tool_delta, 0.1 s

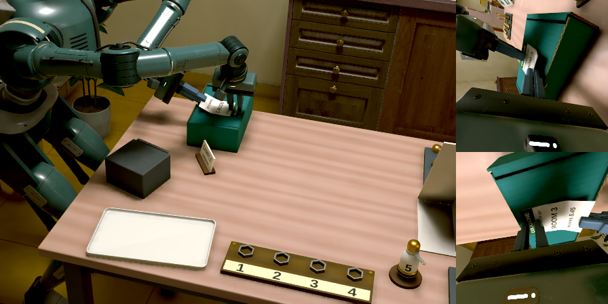R 56 887 1531, 8 94 33, -98 1 21, 13. L -38 883 1556, 89 43 -18, -42 90 9, 0. Base. Camera 977, 2 56 83, 100 -4 0

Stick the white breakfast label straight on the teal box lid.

R502500505499500500501 L500500500500500500500 B500500500
